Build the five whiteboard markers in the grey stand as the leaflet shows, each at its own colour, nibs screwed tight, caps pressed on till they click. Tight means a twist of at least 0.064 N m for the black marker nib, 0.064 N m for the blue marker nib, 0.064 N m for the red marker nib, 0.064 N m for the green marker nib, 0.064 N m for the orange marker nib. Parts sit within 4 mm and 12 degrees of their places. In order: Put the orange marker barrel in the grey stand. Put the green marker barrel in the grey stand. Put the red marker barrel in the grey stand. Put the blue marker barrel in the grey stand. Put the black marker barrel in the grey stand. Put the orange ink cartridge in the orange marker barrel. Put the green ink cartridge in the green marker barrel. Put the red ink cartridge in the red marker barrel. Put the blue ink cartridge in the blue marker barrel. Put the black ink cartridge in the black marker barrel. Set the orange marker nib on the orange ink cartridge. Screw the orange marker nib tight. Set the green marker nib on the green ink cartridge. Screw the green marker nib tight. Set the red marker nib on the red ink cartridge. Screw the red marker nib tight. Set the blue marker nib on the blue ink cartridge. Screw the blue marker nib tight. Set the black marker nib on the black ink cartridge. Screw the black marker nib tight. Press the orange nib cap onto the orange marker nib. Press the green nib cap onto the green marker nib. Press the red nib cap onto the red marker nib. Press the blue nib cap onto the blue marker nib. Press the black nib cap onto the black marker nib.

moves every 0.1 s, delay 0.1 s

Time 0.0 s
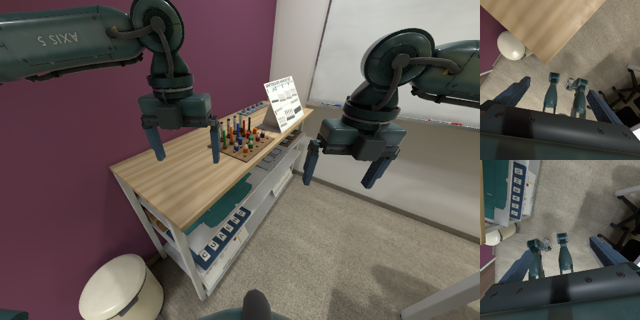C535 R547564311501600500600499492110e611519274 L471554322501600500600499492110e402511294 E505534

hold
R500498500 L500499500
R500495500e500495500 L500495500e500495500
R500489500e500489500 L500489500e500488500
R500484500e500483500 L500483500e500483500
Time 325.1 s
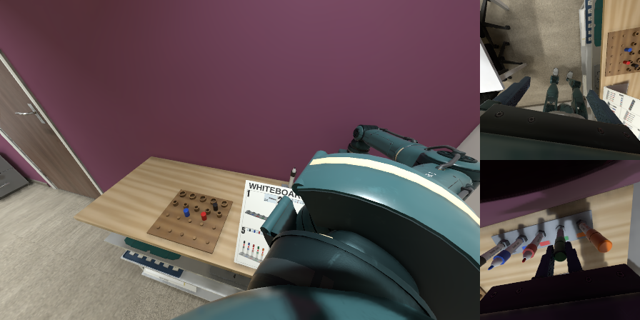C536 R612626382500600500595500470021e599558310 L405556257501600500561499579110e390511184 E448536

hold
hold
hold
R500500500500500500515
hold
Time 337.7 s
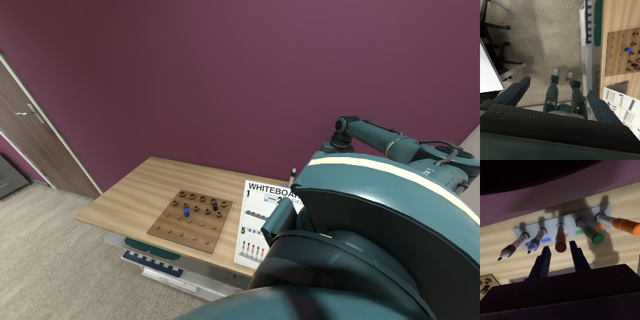C536 R595620386500600500595500470037e598556311 L404555257501600500561499579110e389511184 E448536

R456465502e496497508
R443486503
R438504504
R437515503
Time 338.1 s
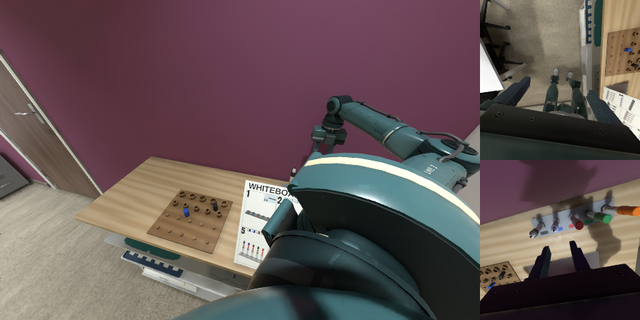C536 R581602387501600501595500470037e596554314 L404555257501600500561499579110e390511184 E448536

R437517503
R438518502
R438518501
R438518499500500501500
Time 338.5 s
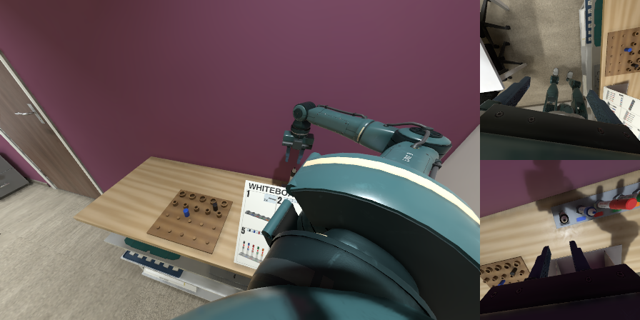C536 R551610388501600500595499470037e590552324 L404555257501600500561499579110e390511184 E448536

R438518497
R438518494
R438517491
R439517489
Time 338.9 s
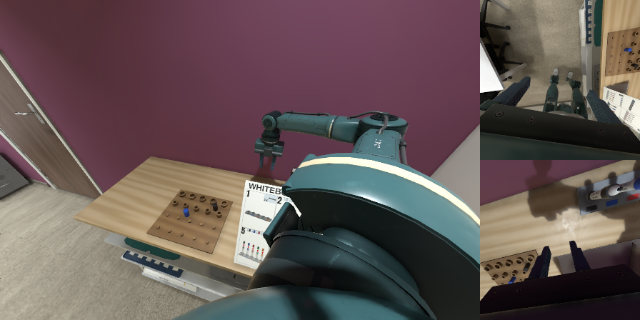C536 R524618387500600500595500470037e578549336 L404555257501600500561499579110e390511184 E448536

R440518487
R440518485e458498523
R440518482e454499521
R441517480e452500517
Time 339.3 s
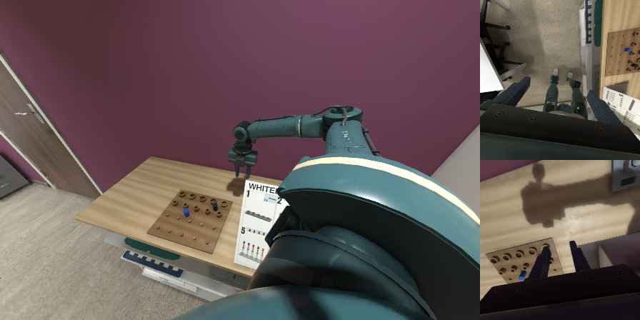C536 R497626381500600500595500470037e561548347 L404555257501600500561499579110e389511184 E448536

R442517478e451503513
R443517477e448504510
R443518477
R442518477
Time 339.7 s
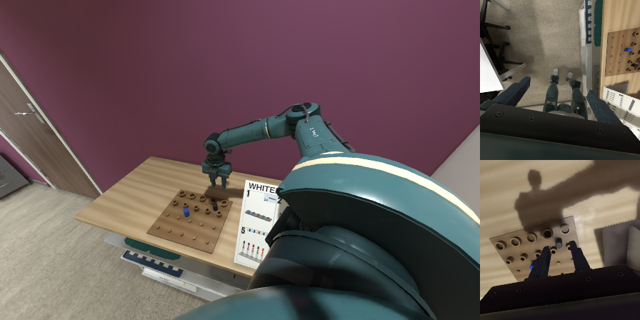C536 R475632373500600500595500470037e539549353 L404555257501600500561499579110e390511184 E448536

R443518477
R446520478
R452522480
R469521487
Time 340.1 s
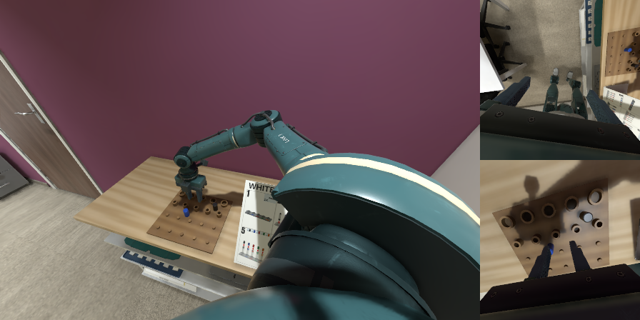C536 R448642361500600500595500470037e515554352 L404555257501600500561499579110e390511184 E448536

R486517495e482507494
R496510500e492503497
R499504500
hold
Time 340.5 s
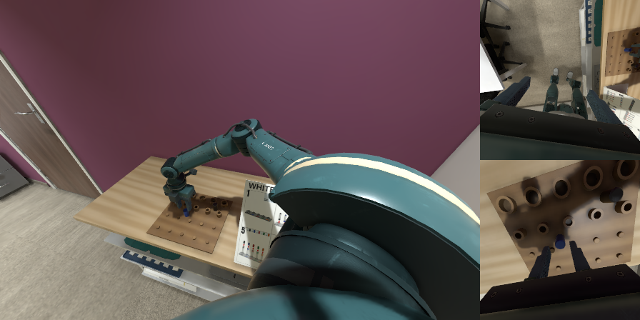C536 R439649358500600500595500470037e505559349 L405555257501600500561499579110e390511184 E448536

hold
hold
R501504501
R501509501
